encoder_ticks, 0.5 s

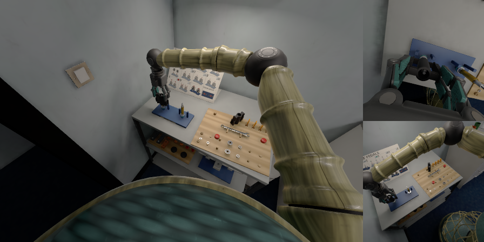R joints 100 -6 74 71 105 78 -90, 739 307 144, 0 -1 -100, -27 -96 1, 71. Torso joints 660. Camera 125 19 684, 62 16 -76, 25 -97 0
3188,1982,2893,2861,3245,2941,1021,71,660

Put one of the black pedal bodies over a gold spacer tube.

3174,1981,2883,2860,3234,2927,1021,60,660
